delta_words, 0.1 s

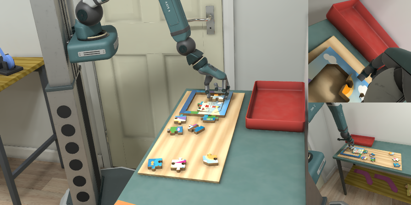R 189 659 1444, -1 100 -6, 95 -1 -33, 34, tips 15 12 125, 15 80 126, 7 44 70. Camera 699, -4 42 91, 99 10 0

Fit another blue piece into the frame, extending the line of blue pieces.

R right 1 down 1 away 1 tipaway 0 close 15t500504500i500497500m500500501
